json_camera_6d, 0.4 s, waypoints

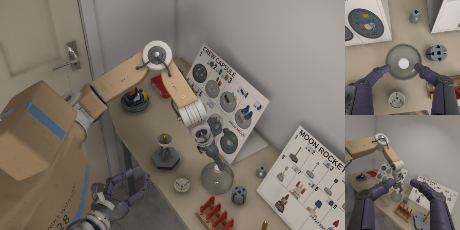R -87 150 1105, 50 -56 66, 85 18 -50, 32, tips 0 -25 146, 0 24 147. L 157 166 1604, 33 56 76, 45 62 -64, 48, tips 0 32 146, 0 -32 146. Base. Camera 1362, -2 -71 -70
{"right": {"position": [-0.087, 0.150, 1.105], "rotation": [-0.160, -0.808, -0.567, 0.849, 0.181, -0.497], "gripper": 0.032, "thumb": [0.000, -0.025, 0.146], "index": [0.000, 0.024, 0.147]}, "left": {"position": [0.157, 0.166, 1.604], "rotation": [0.833, -0.551, 0.048, 0.447, 0.620, -0.645], "gripper": 0.048, "thumb": [0.000, 0.032, 0.146], "index": [0.000, -0.032, 0.146]}, "base": [0.000, 0.000, 0.000]}

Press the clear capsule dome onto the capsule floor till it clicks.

{"right": {"position": [-0.087, 0.150, 1.105], "rotation": [-0.160, -0.807, -0.568, 0.848, 0.181, -0.497], "gripper": 0.032, "thumb": [0.000, -0.025, 0.146], "index": [0.000, 0.024, 0.146]}, "left": {"position": [0.165, 0.189, 1.627], "rotation": [0.834, -0.549, 0.049, 0.447, 0.622, -0.643], "gripper": 0.048, "thumb": [0.000, 0.032, 0.146], "index": [0.000, -0.032, 0.146]}, "base": [0.000, 0.000, 0.000]}
